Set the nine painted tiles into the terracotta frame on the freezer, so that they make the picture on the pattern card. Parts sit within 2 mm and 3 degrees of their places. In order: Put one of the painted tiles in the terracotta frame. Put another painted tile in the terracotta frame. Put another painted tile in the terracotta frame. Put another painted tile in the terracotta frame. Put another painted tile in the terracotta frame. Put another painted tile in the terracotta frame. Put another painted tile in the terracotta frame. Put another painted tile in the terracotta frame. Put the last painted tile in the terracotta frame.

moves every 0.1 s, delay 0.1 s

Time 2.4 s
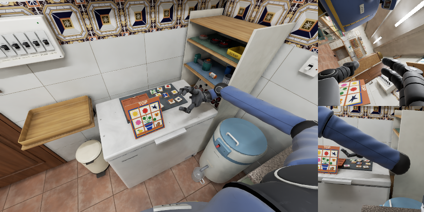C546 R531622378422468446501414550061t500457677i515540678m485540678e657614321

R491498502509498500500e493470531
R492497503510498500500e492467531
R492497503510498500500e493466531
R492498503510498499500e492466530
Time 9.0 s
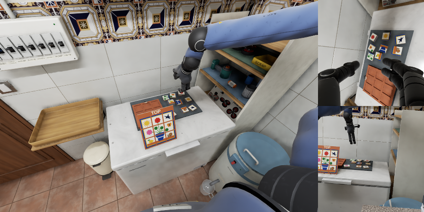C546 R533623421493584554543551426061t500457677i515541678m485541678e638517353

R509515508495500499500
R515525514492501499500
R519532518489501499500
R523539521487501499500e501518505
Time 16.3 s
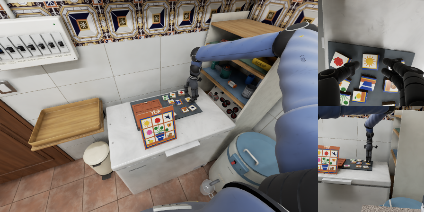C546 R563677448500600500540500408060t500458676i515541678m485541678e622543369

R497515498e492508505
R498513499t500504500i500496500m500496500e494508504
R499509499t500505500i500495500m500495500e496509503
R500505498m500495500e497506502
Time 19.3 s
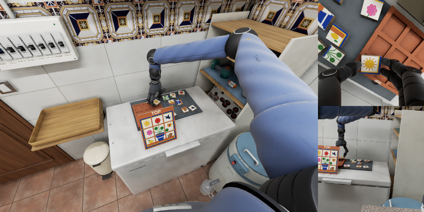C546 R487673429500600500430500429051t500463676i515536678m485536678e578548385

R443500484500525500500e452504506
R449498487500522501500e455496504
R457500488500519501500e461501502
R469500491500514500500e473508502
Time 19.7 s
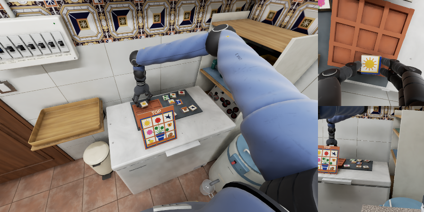C546 R466672424499600500410499456051t500463676i515536678m485536678e560547387

R479502493500510500500e481511501
R487500497501506501500
R494504496
R497502498500501500500
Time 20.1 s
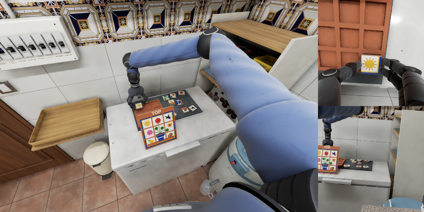C546 R460675422499600500406499466051t500463676i515536678m485536678e555550387

R498504498
R499503499
R499501499
hold
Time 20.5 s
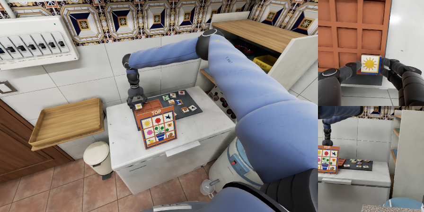C546 R459677422500600499406499466051t500463676i515536678m485536678e554552387

hold
hold
R500502500
R501505501
R501505501
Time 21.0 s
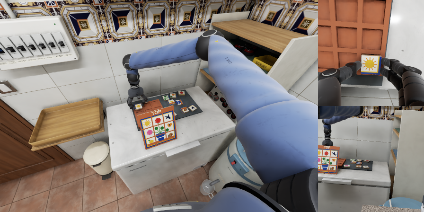C546 R460678423500600499406499466051t500463676i515536678m485536678e554553387

R500503499t500506499i500496500m500496500
Rt500502500i500499500m500499500
Rt500499500i500501500m500501500
Rt500498500i500502500m500502500
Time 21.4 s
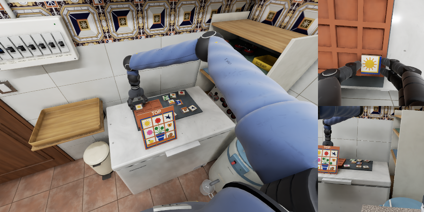C546 R460679423499600500406499466052t500462677i515537678m485537678e554553387

R499499499t500497500i500503500m500503500
Rt500497500i500503500m500503500
Ri500503500m500503500
hold
Ri500502500m500502500
hold
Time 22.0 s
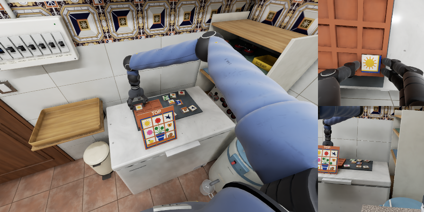C546 R460679423499600500406499466059t500459677i515541678m485541678e554553387

hold
R499496499
R499493499
R500489498t500499500
R501486499
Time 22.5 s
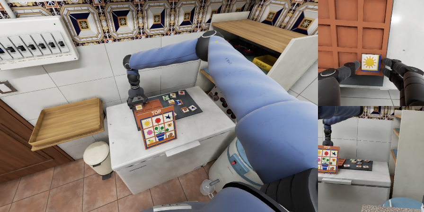C546 R460677423499600500406499466060t500458677i515541678m485541678e555552387

R508486503500497499500
R518489509500494499500
R529493515500489500500e519492499
R538497519500486500500e525492499
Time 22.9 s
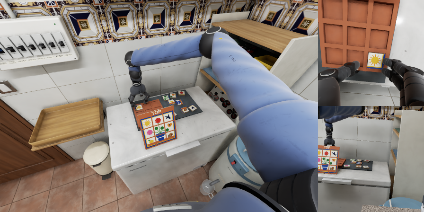C546 R469672428500600500411500455061t500458677i515541678m485541678e560547387

R545498522500483500500e528493498
R549498525500482500500e529492497
R550500525500481500500e529494496
R550497526501481500500
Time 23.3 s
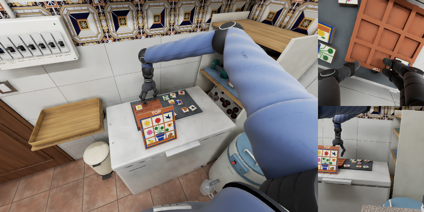C546 R487672437499600499424499435061t500458677i515541678m485541678e573543386

R550497525501481499500
R551498525501481499500
R550498526500481500500e519495496
R551498526500481500500e517495496
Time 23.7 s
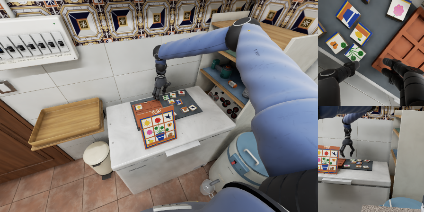C546 R509672449500600499446499416061t500458677i515541678m485541678e584540383

R551498526501481500500e515494496
R550499525501481499500e517504496
R551498526501481499500e516511497
R550501525501481499500
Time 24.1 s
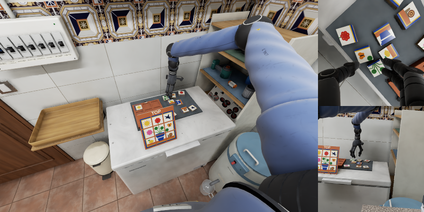C546 R531673460500600500472499404061t500458677i515541678m485541678e592540381

R546505522501483500500e508513499
R538507519501486500500e505518500
R528506513501489499500e501518501
R518503508501493499500e499509501
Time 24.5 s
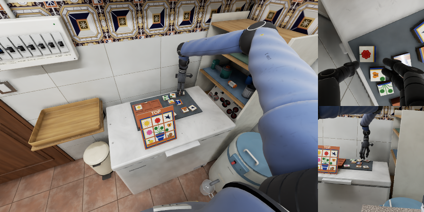C546 R548676469499600500493500400061t500458677i515541678m485541678e596545380

R509501503e495506502
R502499500500499500500
hold
hold
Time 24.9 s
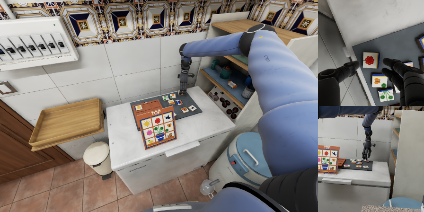C546 R551677470499600499497499400061t500458677i515541678m485541678e596546380

R500498499
hold
hold
hold
R500505498501500499500
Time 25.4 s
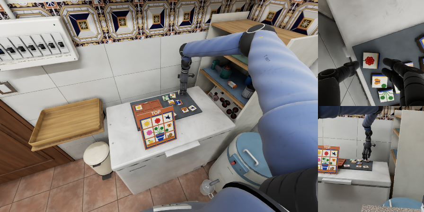C546 R551677470500600500497500400061t500458677i515541678m485541678e596546380

R501512497
R501515497
R500512499t500504500i500496500m500496500
R500509499t500505500
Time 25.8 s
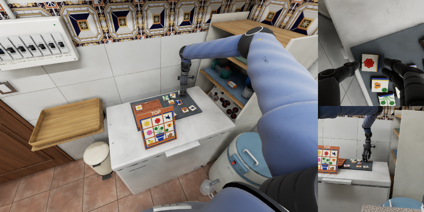C546 R551683470500600500497500400061t500458677i515541678m485541678e596549381

R500504498t500505500i500495500m500495500
R500501498t500501500i500499500m500499500
Rt500503499i500498500m500498500
R499501499t500506499i500496500m500496500
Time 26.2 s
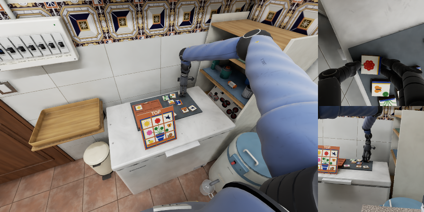C546 R551685470500600500497500400053t500462677i515537678m485537678e596550381

Rt500508498i500495499m500495499
hold
Ri500493499m500493499
R500500499t500507499
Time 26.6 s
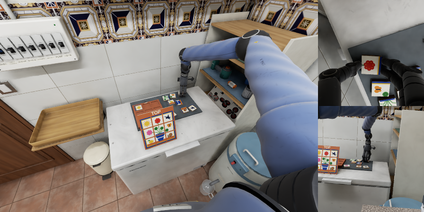C546 R551685470500600500497500400051t500464676i515537677m485537677e595550381

R500497499
R500492499
R499485499
R498479498501501500500
R493477494501507500500
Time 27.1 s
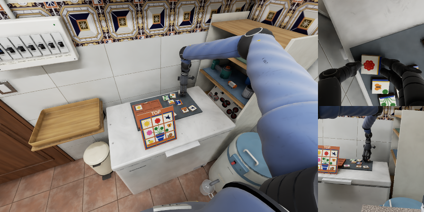C546 R551680470500600501496501400051t500463676i515536678m485536677e597547380

R486479491500514500500
R477484487499522500500
R471490484500529500500
R466495480500534500500e495508502
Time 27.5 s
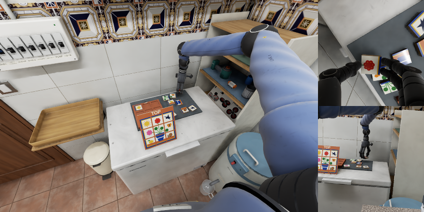C546 R543674465500600501466501406051t500463676i515536678m485536677e598547380

R464497478500538500500e492510503
R461498477499540501500e490514504
R461498477499540501500e490515505
R462499477499539501500
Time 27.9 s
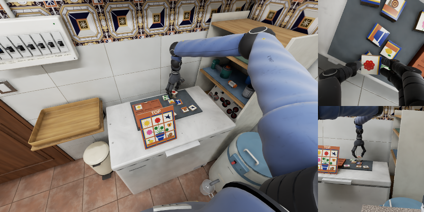C546 R527673456500600501420501440051t500463676i515536678m485536677e596550380

R462499477500539501500
R462499478500540500500
R462498478499540500500
R461498478499540501500e482512504
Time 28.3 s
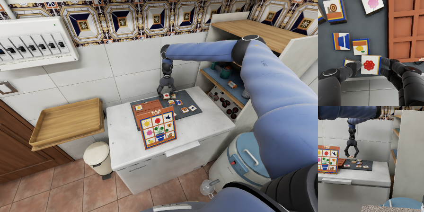C546 R511673448501600501400501496051t500463676i515536678m485536677e591557382

R461499477500539501500e481512505
R462498477500540501500e481515505
R461498477500540501500e480514504
R462500477499539500500e478516503
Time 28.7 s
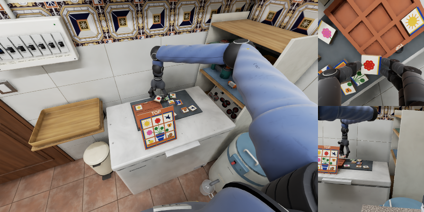C546 R495672438500600501415499553051t500463676i515536678m485536677e584560384

R463498478499538500500e477512503
R466502481500534501500e477502504
R471504483500529501500e477492505
R479503488500522500500e482487502
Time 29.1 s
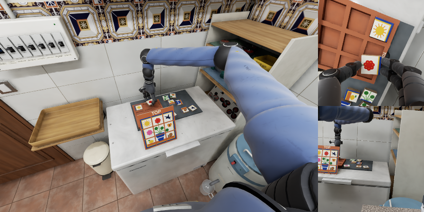C546 R480674430500600501451499587051t500463676i515536678m485536677e575561386

R486501491500515500500e487488501
R492499495500509501500e491488502
R496501496500504501500
R498501498
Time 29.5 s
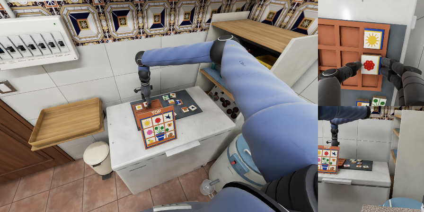C546 R477675428500600501466499594051t500463676i515536678m485536677e571556386

R499505498
R499503499500500500500
R499501499
Re490482501
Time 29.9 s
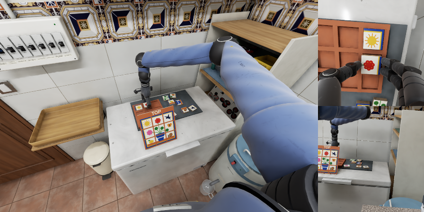C546 R476677428499600500466499594051t500463677i515536678m485536677e570558386

Re490481501
Re490480501
Re490481501
Re490481501
Re490481501
Re490481501
Re490481501
hold
R499501500500500499500e494500500
R499503501500501499500e490496502
